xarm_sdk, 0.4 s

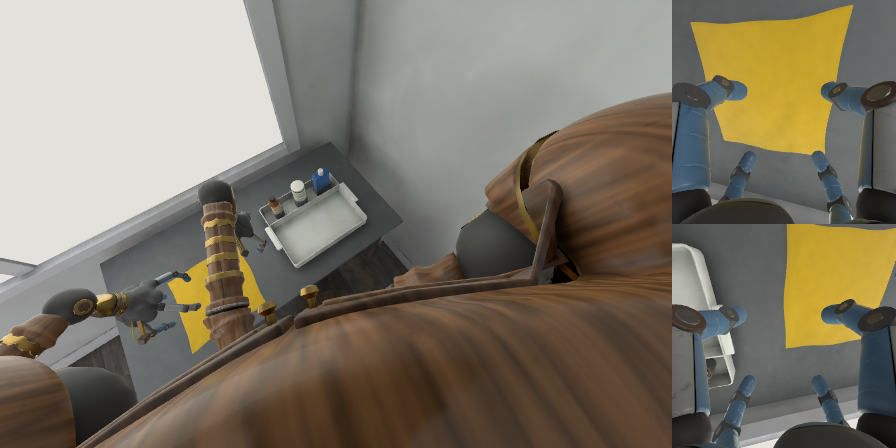R 455 211 188, -4 20 -98, 53 83 14, 131, tips 0 -75 179, 75 0 179, 0 75 179, -75 0 179. L 354 465 123, 5 -24 -97, -84 52 -17, 130, tips 0 75 179, 75 0 179, 0 -75 179, -74 0 179. Base. Camera 88 -14 943, 39 -15 -91, -36 -93 0
right.set_servo_cartesian([455.5, 210.8, 188.4, 171.6, -8.0, 148.6])
right.set_gripper_position(569)
right.move_thumb(0.0, -75.4, 178.6)
right.move_index(75.2, 0.0, 179.0)
right.move_middle(0.0, 74.9, 179.0)
right.move_ring(-75.2, 0.0, 179.0)
left.set_servo_cartesian([353.8, 465.4, 122.9, -170.0, -10.4, -123.5])
left.set_gripper_position(565)
left.move_thumb(0.0, 74.8, 179.1)
left.move_index(74.7, 0.3, 179.2)
left.move_middle(-0.3, -74.7, 179.1)
left.move_ring(-74.5, 0.1, 179.5)
base.move(0.0, 0.0, 0.0)

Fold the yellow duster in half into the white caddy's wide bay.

right.set_servo_cartesian([405.4, 287.7, 155.2, 170.4, -9.5, 148.7])
right.set_gripper_position(571)
right.move_thumb(0.0, -75.3, 178.6)
right.move_index(75.6, 0.0, 179.0)
right.move_middle(0.0, 75.6, 179.0)
right.move_ring(-75.6, 0.0, 179.0)
left.set_servo_cartesian([353.7, 464.5, 51.4, -169.2, -11.0, -123.7])
left.set_gripper_position(567)
left.move_thumb(0.0, 75.0, 179.1)
left.move_index(75.0, 0.3, 179.2)
left.move_middle(-0.3, -75.0, 179.1)
left.move_ring(-74.8, 0.1, 179.5)
base.move(0.1, 0.1, 0.0)
